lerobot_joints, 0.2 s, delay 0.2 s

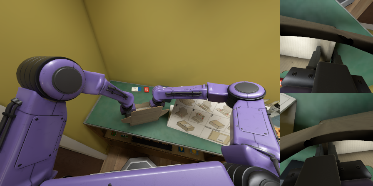R joints 98 40 61 106 -69 -79 -100, 464 -154 891, 0 -2 -100, -13 99 -2, 13. L joints 130 -14 24 102 -11 -32 -121, 443 40 890, 1 -2 -100, -14 99 -2, 34. Torso joints 805. Base. Head -5 50. Camera 126 -7 1517, 64 -6 -77, -9 -100 0
{"right_j1.pos": 97.9, "right_j2.pos": 39.9, "right_j3.pos": 61.0, "right_j4.pos": 106.1, "right_j5.pos": -68.9, "right_j6.pos": -78.5, "right_j7.pos": -100.4, "right_grip.pos": 14, "left_j1.pos": 129.8, "left_j2.pos": -13.7, "left_j3.pos": 23.8, "left_j4.pos": 102.1, "left_j5.pos": -11.2, "left_j6.pos": -31.8, "left_j7.pos": -121.3, "left_grip.pos": 36, "t1.pos": 805.3, "forward.pos": 0.0, "left.pos": 0.0, "turn_left.pos": 0.0, "pan.pos": -5.0, "tilt.pos": 50.0}

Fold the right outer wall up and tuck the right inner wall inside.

{"right_j1.pos": 97.6, "right_j2.pos": 39.4, "right_j3.pos": 60.8, "right_j4.pos": 105.5, "right_j5.pos": -68.9, "right_j6.pos": -78.6, "right_j7.pos": -100.3, "right_grip.pos": 9, "left_j1.pos": 128.9, "left_j2.pos": -13.9, "left_j3.pos": 22.9, "left_j4.pos": 101.7, "left_j5.pos": -11.6, "left_j6.pos": -32.0, "left_j7.pos": -121.4, "left_grip.pos": 15, "t1.pos": 804.9, "forward.pos": 0.0, "left.pos": 0.0, "turn_left.pos": 0.0, "pan.pos": -5.0, "tilt.pos": 50.0}
